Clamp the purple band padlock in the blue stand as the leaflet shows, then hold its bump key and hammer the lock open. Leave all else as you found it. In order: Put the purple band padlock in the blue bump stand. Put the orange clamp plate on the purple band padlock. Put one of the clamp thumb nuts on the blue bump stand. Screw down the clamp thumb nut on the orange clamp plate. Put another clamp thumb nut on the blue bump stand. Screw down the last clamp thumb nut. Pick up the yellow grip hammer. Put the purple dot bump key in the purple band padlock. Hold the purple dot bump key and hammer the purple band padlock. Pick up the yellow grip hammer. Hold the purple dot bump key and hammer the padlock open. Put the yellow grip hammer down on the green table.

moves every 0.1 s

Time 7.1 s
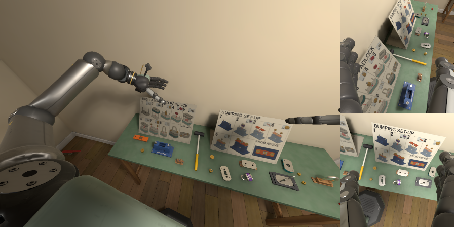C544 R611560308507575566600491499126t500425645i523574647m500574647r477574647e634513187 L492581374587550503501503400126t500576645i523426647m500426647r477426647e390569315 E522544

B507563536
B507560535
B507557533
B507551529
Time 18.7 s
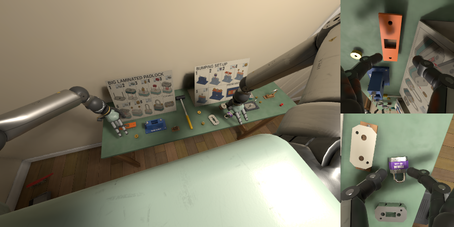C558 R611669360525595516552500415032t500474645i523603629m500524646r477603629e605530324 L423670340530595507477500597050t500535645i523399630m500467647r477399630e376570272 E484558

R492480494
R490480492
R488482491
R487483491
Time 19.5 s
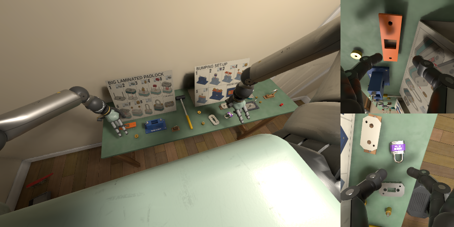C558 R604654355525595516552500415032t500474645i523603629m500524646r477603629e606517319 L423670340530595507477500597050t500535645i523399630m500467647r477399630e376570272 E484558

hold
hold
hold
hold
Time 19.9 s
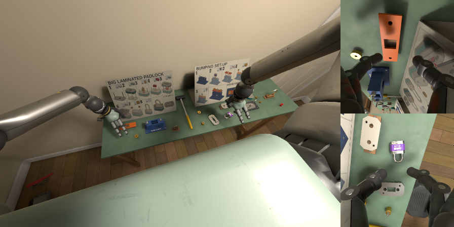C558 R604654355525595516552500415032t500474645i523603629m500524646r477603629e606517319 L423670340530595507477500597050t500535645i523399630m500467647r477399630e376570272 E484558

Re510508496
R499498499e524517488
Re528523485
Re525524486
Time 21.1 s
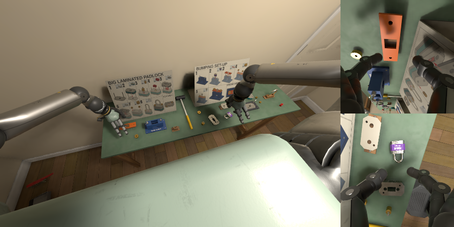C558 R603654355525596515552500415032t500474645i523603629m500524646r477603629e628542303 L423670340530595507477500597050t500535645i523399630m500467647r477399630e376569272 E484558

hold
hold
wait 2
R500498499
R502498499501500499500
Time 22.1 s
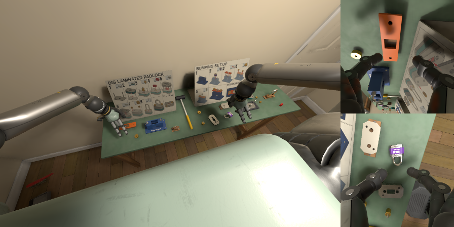C558 R606653355527595516552500414032t500474645i523603629m500524646r477603629e630544300 L423670340530595507477500597050t500535645i523399630m500467647r477399630e376569272 E484558

R510495498501502499500
R512494499501502498500
R513495498501502498500e501496497
R513495497501503498500e501494497
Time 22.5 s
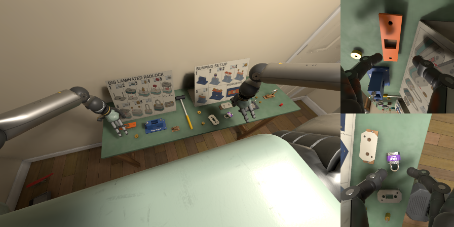C558 R611652355529594516549500413032t500474645i523603629m500524646r477603629e632543298 L423670340530595507477500597050t500535645i523399630m500467647r477399630e376569272 E484558

R514494497501503498500e502495495
R515495496501503498500e502497496
R515495495501503499500e502497496
R514496494500503499500e503497493
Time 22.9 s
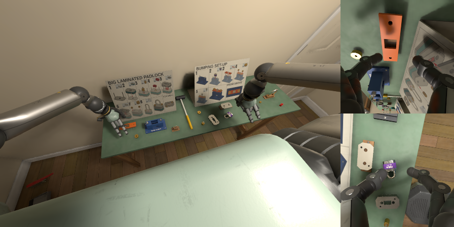C558 R618650354532594516545500411032t500474645i523603629m500524646r477603629e634542294 L423670340530595507477500597050t500535645i523399630m500467647r477399630e376569272 E484558

R513496494500503499500e502497495
R513497494500503499500e502498495
R512498494501503500500e503500493
R511500492500503500500e503501493
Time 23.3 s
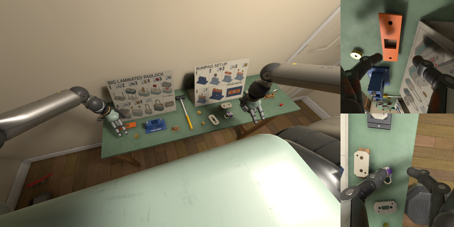C558 R623650352532593515541500409032t500474645i523603629m500524646r477603629e636543290 L423670340530595507477500597050t500535645i523399630m500467647r477399630e376569272 E484558

R509500492500503500500e502502495
R507502491500502500500e502503495
R505503492500502501500e503507495
R503503493e503510494
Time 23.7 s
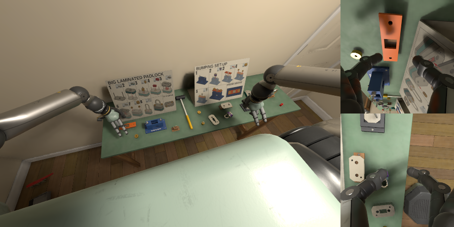C558 R626651350532594513538500407032t500474645i523603629m500524646r477603629e637544288 L423670340530595507477500597050t500535645i523399630m500467647r477399630e375569272 E484558

R500505493500501501500e503514494
R497506494499501502500e501515495
R496506496e502515498
R495506497499500501500e501514499
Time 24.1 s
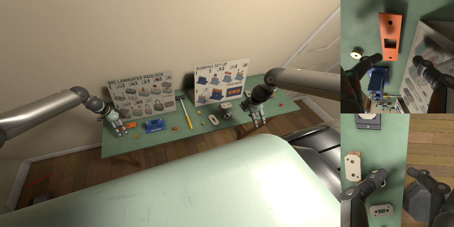C558 R625655348530595512537500407032t500474645i523603629m500524646r477603629e637548286 L423670340530595507477500597050t500535645i523399630m500467647r477399630e376569273 E484558

R493506498500499502500
R492506498500499502500e500515499
R490505500500499501500e499517501 Le501500500
R490505501499498501500e499515503
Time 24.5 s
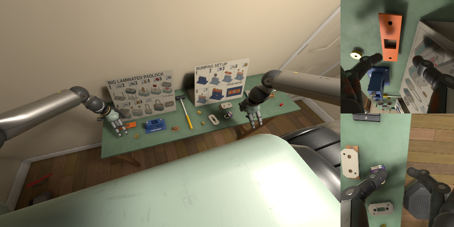C558 R622657348528595511538500407032t500474645i523603629m500524646r477603629e637552286 L423670340530595507477500597050t500535645i523399630m500467647r477399630e375569272 E484558

R487504504500497501500e497513506
R484506505499497501500e496514510
R485504506500497501500
R486502506500496501500
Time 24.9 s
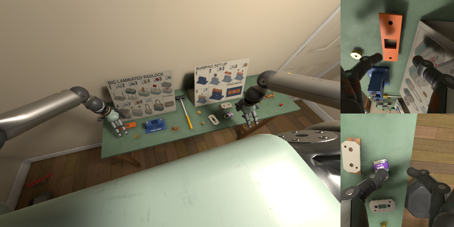C558 R617659350526596512541500409032t500474645i523603629m500524646r477603629e636556288 L423670340530595507477500597050t500535645i523399630m500467647r477399630e375569272 E484558

R489501505
R490500505500497500500e496505509
R491499505500497500500e496502509
R491498506500497500500e496502509
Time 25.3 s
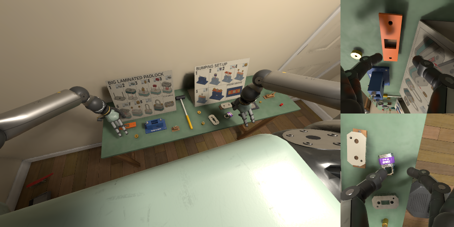C558 R613660353525596513546500411032t500474645i523603629m500524646r477603629e635557291 L423670340530595507477500597050t500535645i523399630m500467647r477399630e375569272 E484558

R492499504500497500500e496502508
R493498505501497499500e496501508
R495497504
R495497504500498499500
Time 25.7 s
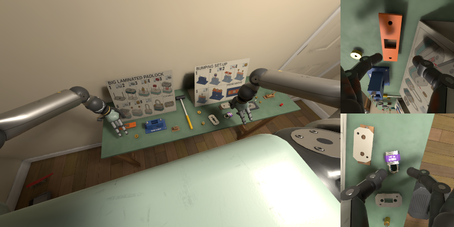C558 R610659356525596514549500413032t500474645i523603629m500524646r477603629e633558294 L423670340530595507477500597050t500535645i523399630m500467647r477399630e376569272 E484558

R496498503
R496498502500499500500
R497497502501499500500
hold
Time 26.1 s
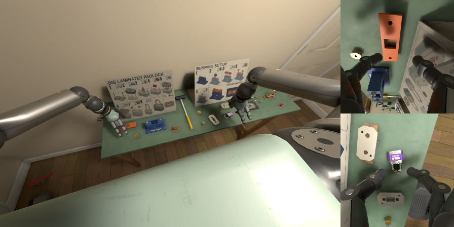C558 R608659358525596515551500414032t500474645i523603629m500524646r477603629e633558295 L423670340530595507477500597050t500535645i523399630m500467647r477399630e376569272 E484558

R499498500e498498504
R499499499500499500500
hold
R499499498
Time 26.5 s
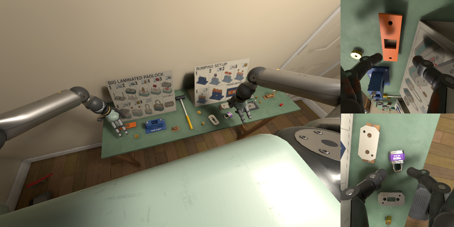C558 R608659358525596515552500415032t500474645i523603629m500524646r477603629e633558296 L423670340530595507477500597050t500535645i523399630m500467647r477399630e376569272 E484558

hold
hold
R502507500t500497500m500504500
R504516501500501499500t500493500m500507500
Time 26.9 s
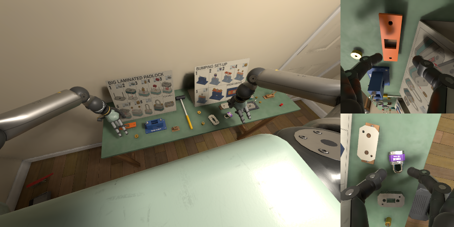C558 R609661358526595515552500414035t500473645i523603629m500526646r477603629e632558296 L423670340530595507477500597050t500535645i523399630m500467647r477399630e376569273 E484558

R505520502t500490500m500510500
R505520503t500491500m500509500
R505517501
R503512500
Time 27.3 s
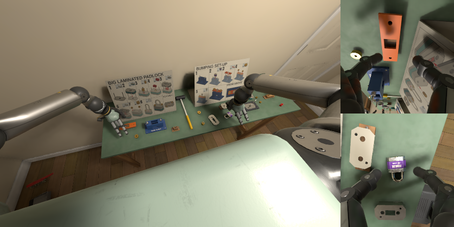C558 R611670359526595515551499414053t500464645i523603629m500535646r477603629e631561298 L423670340530595507477500597050t500535645i523399630m500467647r477399630e376569272 E484558

R501506500
hold
hold
R500498499
R500500499t500502500m500499500
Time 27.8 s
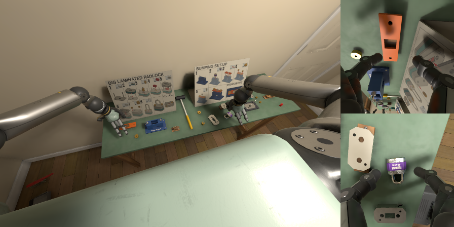C558 R612671360526595515551500414054t500463645i523603629m500535646r477603629e631562298 L423670340530595507477500597050t500535645i523399630m500467647r477399630e376569272 E484558

R501509500501499500500t500501500
R502518502501498500500t500504500i500497502m500494500r500497502
R503520503t500501500i500500501m500499500r500500501
R503519502500499500500t500501500m500499500
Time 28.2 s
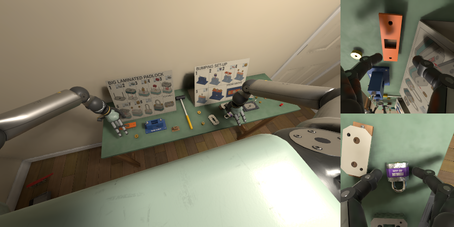C558 R612679361526595516553500415049t500465645i523601630m500533646r477601630e629565299 L423670340530595507477500597050t500535645i523399630m500467647r477399630e376569272 E484558

R503515501t500505499i500499501m500494499r500499501
R503510500t500501500i500501500m500499500r500501500
R501505500t500503500i500500501m500496500r500500501
Rt500499501i500501499m500502501r500501499
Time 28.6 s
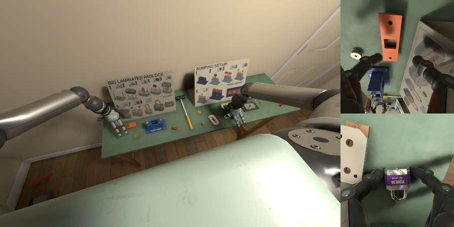C558 R614683362526595516553500415045t500467645i523603629m500530646r477603629e628567300 L423670340530595507477500597050t500535645i523399630m500467647r477399630e376569272 E484558

hold
Ri500501499m500503500r500501499
R500499499t500502500m500499500
Rt500505500m500495500r500503497
Rm500495500
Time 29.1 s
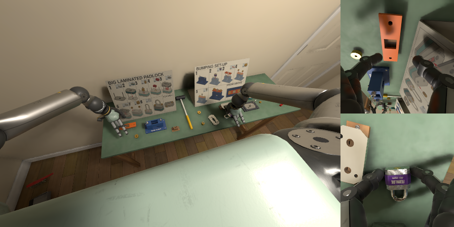C558 R614683362526595516553500415042t500469645i523601631m500529646r477600631e628567300 L423670340530595507477500597050t500535645i523399630m500467647r477399630e376569272 E484558

Rt500505500m500495500
Rt500501500m500499500
Rt500504499i500500499m500494499r500502498
Rt500506498i500496503m500490497r500498502
Ri500493505r500495504
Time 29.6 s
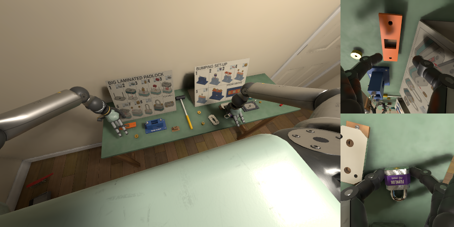C558 R614683362526595516553500415037t500471645i523598633m500526646r477598633e628567300 L423670340530595507477500597050t500535645i523399630m500467647r477399630e376569272 E484558

R499498499t500506499i500494504m500492498r500494504
R498492498t500504499i500499501m500495499r500496503
R496485497i500503497m500496500
R494480495i500506496r500498501
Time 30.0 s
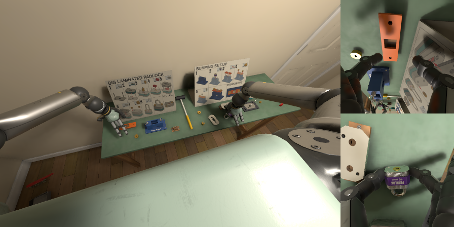C558 R613680361526595516553500415037t500471645i523590639m500527646r477593637e629566299 L423670340530595507477500597050t500535645i523399630m500467647r477399630e376569272 E484558

R492479494m500495499r500501499
R490480492m500494498r500501499
R487482491m500493498r500498501
R486482491t500505499i500501499m500492498
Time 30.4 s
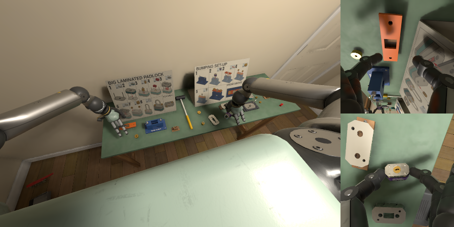C558 R609672359526595516553500415037t500472645i523594637m500527647r477592638e630563298 L423670340530595507477500597050t500535645i523399630m500467647r477399630e376569272 E484558

R487482492i500499500m500491498r500495503
R491482494t500506499i500498501m500490497r500494504
R494483496i500499501r500493504
R497488497i500501500r500494503
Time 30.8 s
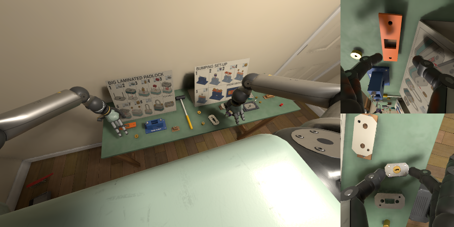C558 R605665356526595516553500415036t500471645i523588641m500526646r477585642e631561297 L423670340530595507477500597050t500535645i523399630m500467647r477399630e376569272 E484558

R499495498t500507499r500496502
Rr500496502
Ri500498501r500496502
Rt500508498m500488497
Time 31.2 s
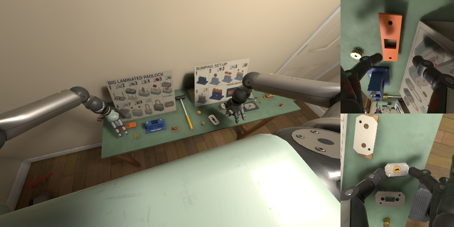C558 R605664356526595516553500415036t500472645i523589640m500526646r477580644e631560297 L423670340530595507477500597050t500535645i523399630m500467647r477399630e376569272 E484558

R499495498500500499500t500510497i500497502m500486496
R499490498501500498500i500497502m500485496
R498484498503500496500t500510497r500499500
R499480498503500495500i500499500
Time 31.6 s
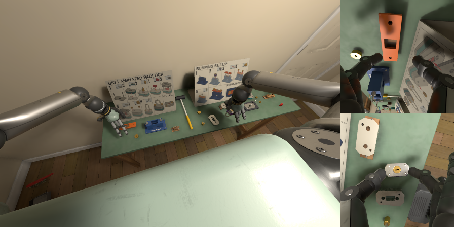C558 R605661356529594518553500415036t500472645i523585642m500526646r477578645e631560297 L423670340530595507477500597050t500535645i523399630m500467647r477399630e376569272 E484558

R499480499503500495500
R498483499503500495500i500499500
R499490499i500497502
R499495499i500496502
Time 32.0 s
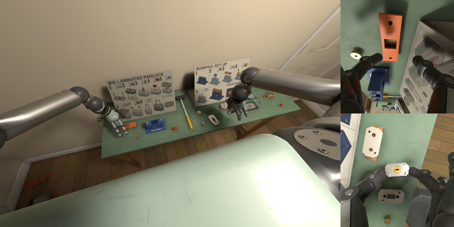C558 R604654356534591521553500415036t500472645i523584643m500526646r477578645e631559297 L423670340530595507477500597050t500535645i523399630m500467647r477399630e376569272 E484558

hold
hold
R493499498501503502500i500498500 L498499494
R485499498502506504500 L497499489
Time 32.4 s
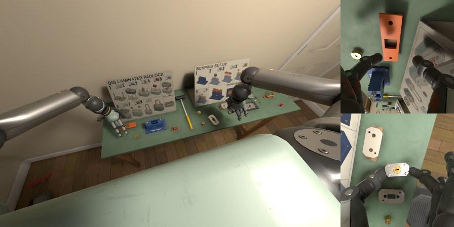C558 R603654356534592521552501414036t500472645i523580644m500526646r477578645e631559298 L423670339530595507477500597050t500535645i523399630m500467647r477399630e375569272 E484558

R478499497502509506500i500498501 L497500488
R474499497502511508500 L498500490
R470499497502512509500e493503511 L498499494
R467499497503514510500e493503511 L499499497
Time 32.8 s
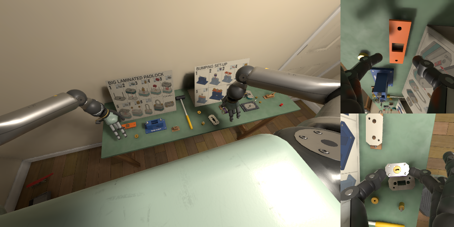C558 R593654355526594519537509408036t500472645i523578645m500526646r477578645e629561301 L422670336530595507477500597050t500535645i523399630m500467647r477399630e373569269 E484558

R465499498503515510500e492505512
R464499497502515510500e489505514
R462497496502515510500e488500516
R463496496502516509500e488497517
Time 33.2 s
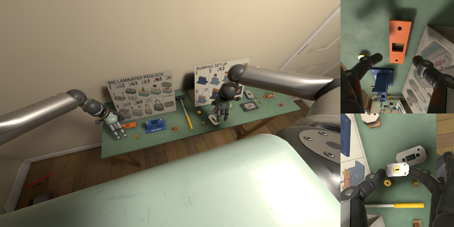C558 R577654354516597518513516402036t500472645i523578645m500526646r477578645e625562306 L422670336530595507477500597050t500535645i523399630m500467647r477399630e373569269 E484558

R462495496501516508500e485497520
R461495496501516508500e482495522
R461495496501517508500e480494522
R460493495500517508500e478491523
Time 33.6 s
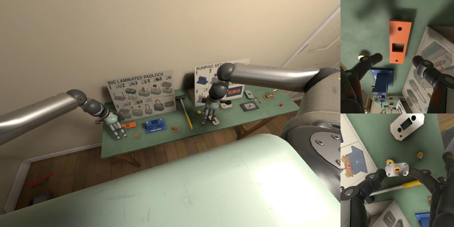C558 R560653353509598517486518403036t500472645i523578645m500526646r477578645e618560315 L422670336530595507477500597050t500535645i523399630m500467647r477399630e373569269 E484558

R459492495500517507500e475488525
R460492495500517506500e472487525
R460492494500517506500e472487523
R460491494500517506500e469486522
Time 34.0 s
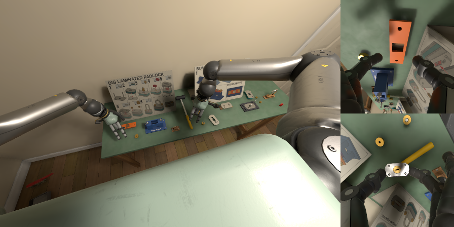C558 R543650352504599516460516410036t500472645i523578645m500526646r477578645e607554325 L422670336530595507477500597050t500535645i523399630m500467647r477399630e373569269 E484558

R459491494499517505500e466484523
R459490494499518505500e462481522
R459490494500518505500e462484519
R460490493500517505500e462491516
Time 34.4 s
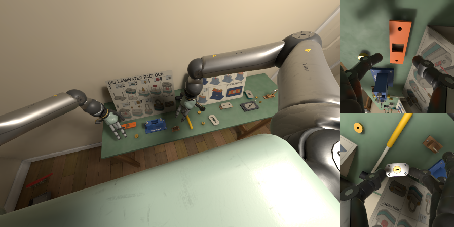C558 R525646349501599515437512424036t500472645i523578645m500526646r477578645e592547334 L422670335530595507477500597050t500535645i523399630m500467647r477399630e373569268 E484558

R459491492500518505500e461489514
R460492492500518504500e461490512
R459492493500518504500e460494510
R461494492500517504500
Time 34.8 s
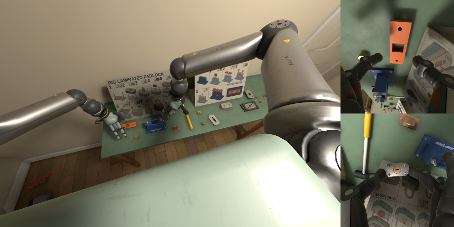C558 R507643347499599515418507443036t500472645i523578645m500526646r477578645e575542340 L423669335530595507477500597050t500535645i523399630m500467647r477399630e373569268 E484558

R460494492500518504500e461498506
R461497491500518504500e457493504
R462500492502517505500e460498502
R463503492505515505500e460505500
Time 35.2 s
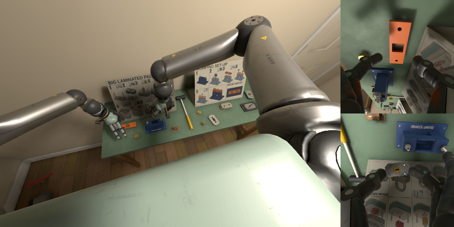C558 R489643344497599517406503467036t500472645i523578645m500526646r477578645e558542341 L423670336530595507477500597050t500535645i523399630m500467647r477399630e374569268 E484558

R470506492508510505500
R479509492511505504500
R486509493511502504500m500484495
R490508494510500503500
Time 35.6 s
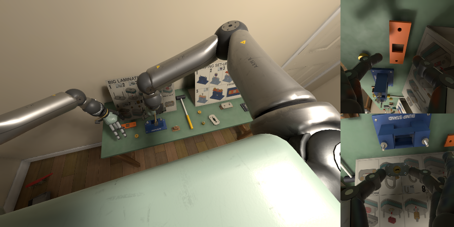C558 R479645341493595531403500477035t500472645i523578645m500526646r477578645e545544341 L423669336531595507477500597050t500535645i523399630m500467647r477399630e374569268 E484558

R494506496508500502500
R496505496506500502500
R498502498504500501500
hold
